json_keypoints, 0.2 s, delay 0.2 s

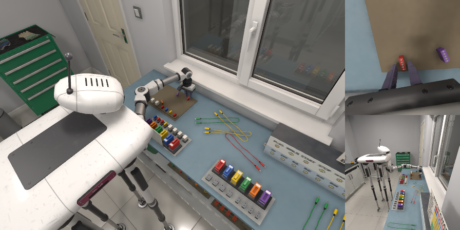R 859 181 48, 1 0 -100, -14 99 -1, 26. Base. Camera 6 -587 1127, 43 51 -75, 67 -73 -10
{"arm": {"points": [857.2, 181.3, 167.7, 862.1, 158.3, 47.8, 855.6, 203.5, 47.6]}, "base": [0.0, 0.0, 0.000]}

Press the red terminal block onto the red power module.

{"arm": {"points": [856.2, 181.3, 152.3, 861.0, 158.2, 32.4, 854.4, 203.5, 32.2]}, "base": [0.0, 0.1, 0.000]}
